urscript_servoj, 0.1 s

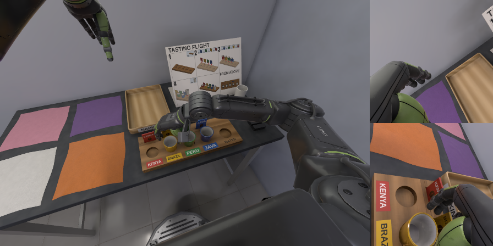R joints 64 45 -73 122 61 -63 21, 410 -63 84, 0 0 -100, 58 81 0, 65, tips 15 7 124, 24 86 126, 6 86 126, -10 40 66, -21 39 60. L joints 103 14 -65 72 62 -99 51, 588 52 372, 0 0 -100, -100 0 0, 96, tips 15 12 123, 21 -106 124, 4 -106 125, -13 -107 122, -28 -104 102. Torso joints 437. Base. Head -18 50. Camera 97 -25 551, 61 -20 -77, -31 -95 0
servoj([1.1179, 0.7804, -1.2734, 2.1312, 1.0618, -1.1034, 0.3678]) # right
rq_move(83) # right
set_thumb([0.015, 0.007, 0.124]) # right
set_index([0.024, 0.086, 0.126]) # right
set_middle([0.006, 0.086, 0.126]) # right
set_ring([-0.010, 0.040, 0.066]) # right
set_little([-0.021, 0.039, 0.060]) # right
servoj([1.7919, 0.2527, -1.1421, 1.2634, 1.0775, -1.7220, 0.8827]) # left
rq_move(0) # left
set_thumb([0.015, 0.012, 0.123]) # left
set_index([0.021, -0.106, 0.124]) # left
set_middle([0.004, -0.106, 0.125]) # left
set_ring([-0.013, -0.107, 0.122]) # left
set_little([-0.028, -0.104, 0.102]) # left
set_torso([0.437])
set_base([0.000, 0.000, 0.0000])
set_head([-0.3140, 0.8714])

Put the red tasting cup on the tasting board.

servoj([1.1690, 0.8004, -1.2364, 2.1337, 1.1465, -1.1375, 0.3426]) # right
rq_move(66) # right
set_thumb([0.015, 0.002, 0.124]) # right
set_index([0.024, 0.091, 0.126]) # right
set_middle([0.006, 0.091, 0.126]) # right
set_little([-0.021, 0.039, 0.059]) # right
